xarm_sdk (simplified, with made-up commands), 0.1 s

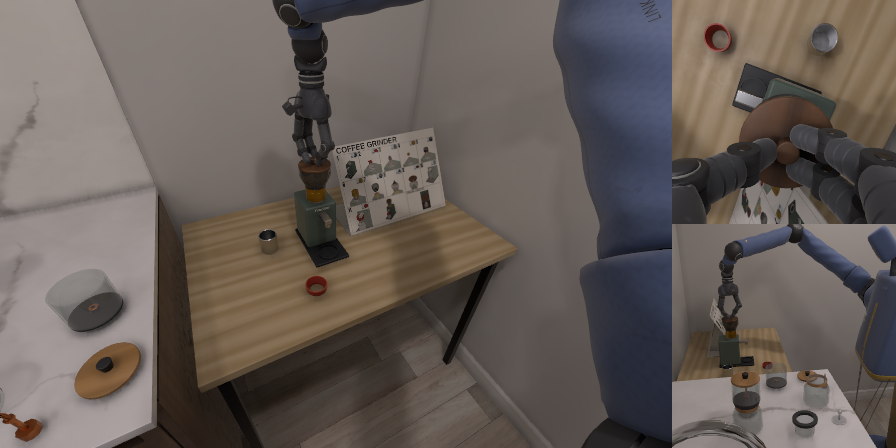R 864 -194 301, 0 0 -100, 91 42 0, 8, tips 0 -17 176, 15 14 178, -15 13 177. Base. Head -17 37. Camera 140 -30 634, 76 -23 -61, -30 -96 0
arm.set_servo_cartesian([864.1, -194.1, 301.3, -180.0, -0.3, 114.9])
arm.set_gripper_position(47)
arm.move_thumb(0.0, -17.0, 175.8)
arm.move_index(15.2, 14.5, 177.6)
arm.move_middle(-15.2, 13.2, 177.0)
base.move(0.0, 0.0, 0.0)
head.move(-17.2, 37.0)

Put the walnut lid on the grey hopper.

arm.set_servo_cartesian([863.4, -194.9, 297.6, -180.0, -0.3, 114.9])
arm.set_gripper_position(0)
arm.move_thumb(0.0, -7.4, 172.0)
arm.move_index(15.2, 6.3, 174.8)
arm.move_middle(-15.2, 6.3, 174.4)
base.move(0.0, 0.1, 0.0)
head.move(-17.1, 37.0)
